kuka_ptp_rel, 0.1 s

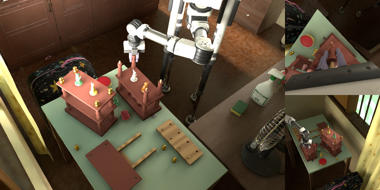R joints -19 102 85 124 -103 -87 -130, 519 -276 231, 0 0 -100, -41 91 0, 24. Torso joints 666. Base. Camera 1531 67 1276, -59 -16 -79, -33 94 5

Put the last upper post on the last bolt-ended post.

PTP_REL {A1 0.25, A2 -0.01, A3 0.06, A4 0.09, A5 0.04, A6 0.06, A7 -0.33}
GRIP(0.0)
